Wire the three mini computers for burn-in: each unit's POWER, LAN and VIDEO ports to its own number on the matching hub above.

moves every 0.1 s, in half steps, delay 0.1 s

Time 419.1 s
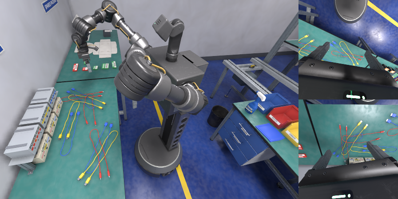C545 R395644468500600500544500410110e435561514 L481641383500600500544500410110e495557323

hold
R500496500 L500496500
R500486500e500488500 L500488500e500488500
R500474500e500474500 L500474500e500474500
R501460498e500460500 L500460500e500460500
R503450499e503452499 L503450499e503452499
R502442501e503448499 L503442499e505448498
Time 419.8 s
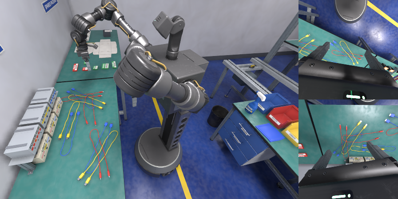C545 R395639468500600500544500410110e436557514 L481637383500600500544500410110e495553323

R502446501e503450499 L501448498e503450499
R500452500e500454500 L500454500e500454500
R500456500e498454499 L499456502e499454502
R498456499e500454500 L499454502e499454502
R500454500e500454500 L500452500e500454500
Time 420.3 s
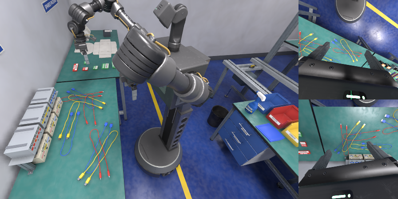C545 R396627468500600500544500410110e436545514 L481624383500600500544500410110e496541323

R500452500e500454500 L503454499e500454500
R502452501e500454500 L503454499e500454500
R500456500e500454500 L500456500e500456500
R500458500e500456500 L500456500e500456500
R500456500e500456500 L500456500e500456500
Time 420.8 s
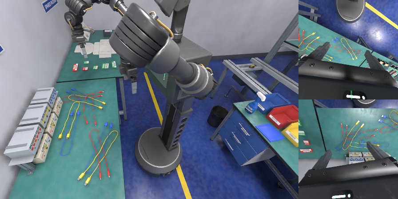C545 R395614468500600500544500410110e436531514 L481612383500600500544500410110e496527323

R500456500e500456500 L500456500e500456500
R501456498e500456500 L500456500e500456500
R501458498e497458501 L500460500e497458501
R501468498e495462502 L501468498e493462501
R500482500e496476503 L501480498e493476501
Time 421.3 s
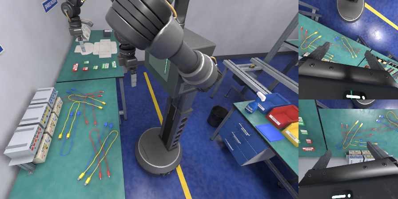C545 R395605467500600500544500410110e436523514 L481602383500600500544500410110e496519323

hold
L500500500
R500498500
hold
hold
